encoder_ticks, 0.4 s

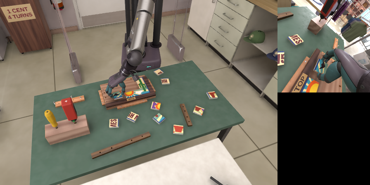R joints -34 19 -42 110 -31 45 88, 486 -112 901, 0 0 -100, 30 -95 0, 43, tips 15 16 124, 23 74 125, 6 74 125, -10 43 56, -22 42 51. Torso joints 557. Base. Camera 1212 -4 1675, -69 1 -73, 2 100 0
1656,2268,1568,3302,1696,2556,3055,43,15,16,124,23,74,125,6,74,125,-10,43,56,-22,42,51,557,0,0,2048

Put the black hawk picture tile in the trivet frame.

1661,2283,1570,3309,1698,2536,3062,29,16,31,122,23,67,124,6,67,123,-10,42,56,-21,41,51,557,0,0,2048
